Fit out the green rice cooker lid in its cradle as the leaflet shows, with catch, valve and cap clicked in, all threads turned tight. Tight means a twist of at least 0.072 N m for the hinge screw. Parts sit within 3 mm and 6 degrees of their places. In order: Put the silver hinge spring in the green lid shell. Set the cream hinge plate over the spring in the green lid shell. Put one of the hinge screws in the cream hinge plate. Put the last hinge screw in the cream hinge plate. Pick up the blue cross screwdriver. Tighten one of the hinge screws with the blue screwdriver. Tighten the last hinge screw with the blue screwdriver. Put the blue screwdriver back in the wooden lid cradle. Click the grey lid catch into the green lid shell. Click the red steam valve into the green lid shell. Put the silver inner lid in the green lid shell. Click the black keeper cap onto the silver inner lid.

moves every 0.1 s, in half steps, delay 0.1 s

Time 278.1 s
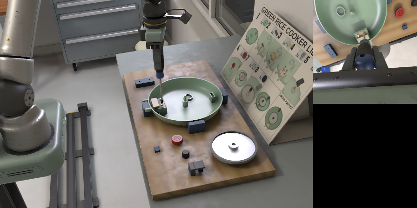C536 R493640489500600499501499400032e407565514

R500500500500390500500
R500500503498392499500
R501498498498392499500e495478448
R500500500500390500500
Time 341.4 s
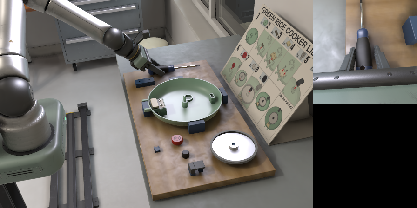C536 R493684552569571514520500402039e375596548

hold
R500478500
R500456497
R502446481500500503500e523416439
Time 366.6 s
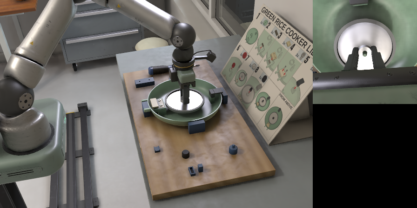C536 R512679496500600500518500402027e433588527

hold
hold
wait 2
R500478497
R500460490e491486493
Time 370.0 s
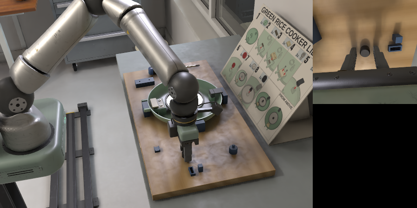C536 R509685438500600500519500402031e454588499

hold
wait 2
R500480503
R501460511
R501452537e471482523
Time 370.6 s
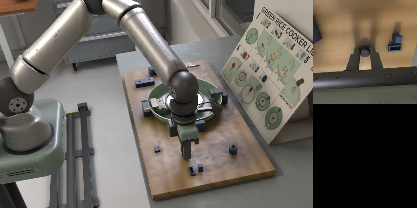C536 R509683438500600500519500402021e453587500

R503454567e462484541
R504462588e457486548
R503470592e458488546
R505476593e460492544
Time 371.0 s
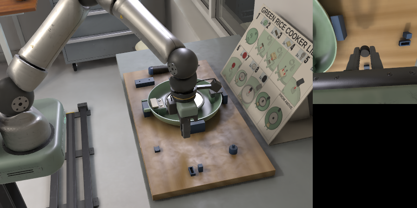C536 R509673452500600499519499402021e445583507

R505480596e462496541
R505484596e463500540
R505486596e466504539
R504492598e470506538
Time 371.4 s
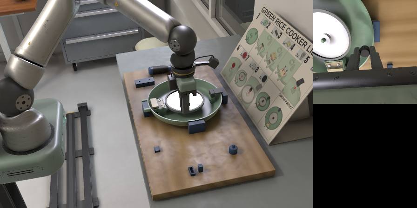C536 R510669473500600499519499402021e436582517

R505498593e473508534
R504506572e482512526
R503514548e491512518
R501510524e498506509
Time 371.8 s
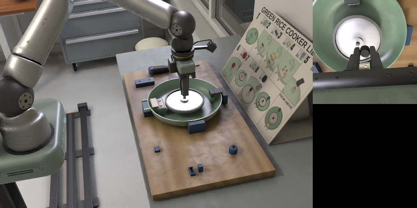C536 R511668492500600499519499402021e430584525

R501504506e500502503
hold
hold
R500512500
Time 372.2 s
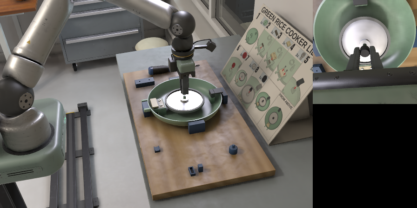C536 R511670495500600500519500402021e430585526

R500522500
R500524500
R500520500
R500520500
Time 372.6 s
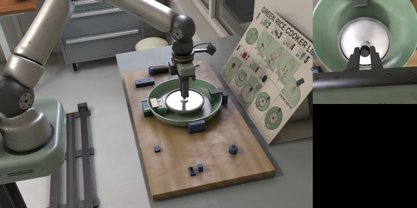C536 R511673495500600500519500402021e431586526

R500520500
R500520500
R500524500
R500526500
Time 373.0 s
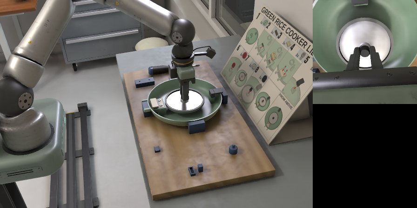C536 R511676496500600500519500402021e432587526

hold
hold
R500518500
R500510500e501508506
R500500500e499504504
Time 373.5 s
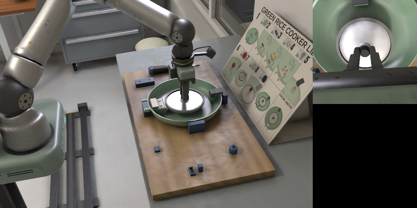C536 R511676496500600500519500402021e432587526

R500494500500500500500e499498502
R500492500
hold
R500496500
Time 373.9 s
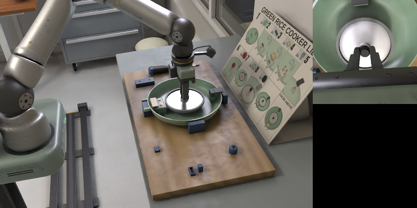C536 R511675496500600500519500402021e431587527

hold
hold
R500502500
R500506500500500500511
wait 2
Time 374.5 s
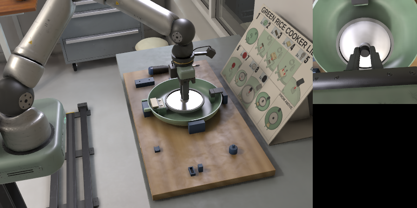C536 R511676496501600500519500402031e432587527

hold
R500502500
hold
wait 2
R500482500500500500510
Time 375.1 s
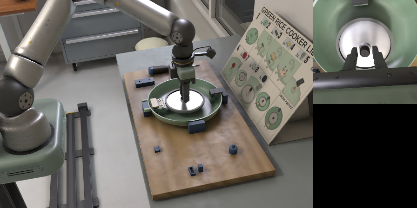C536 R511676496500600500519500402032e432587527

R498460499
R493436499e479476491
R487422497500500500540e470470489
R471420495500500500540e459462488
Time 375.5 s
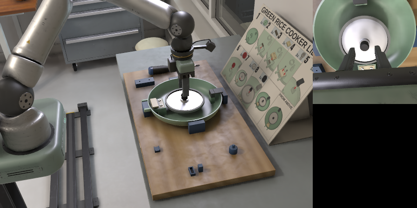C536 R511667495500600500519500402042e429583525

R453426491500500500518e446458485
R439436490e436456485
R430444488e430456485
R428446488e427460483
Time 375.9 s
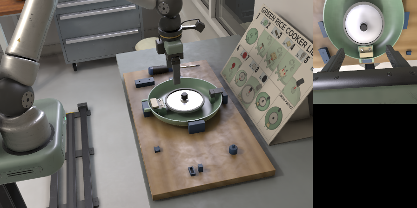C536 R501651494501600500519500402090e417574522

R432450489
R446462490
R462474493
R480486497
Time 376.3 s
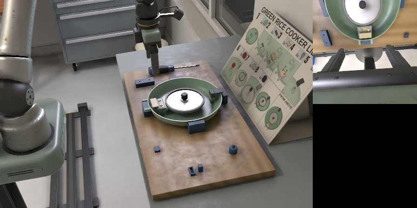C536 R487640491501600500519500402090e401566518

hold
hold
hold
hold
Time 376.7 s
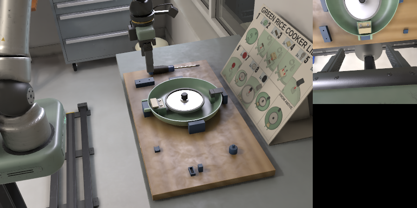C536 R484638491501600500519500402090e398565517

hold
hold
hold
hold
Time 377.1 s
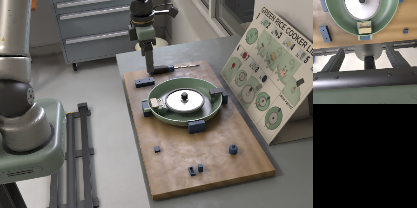C536 R484638491501600500519500402090e398565517

hold
hold
hold
hold
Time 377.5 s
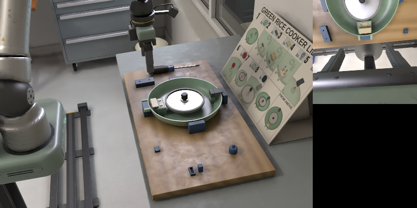C536 R484638491501600500519500402090e398565517

done
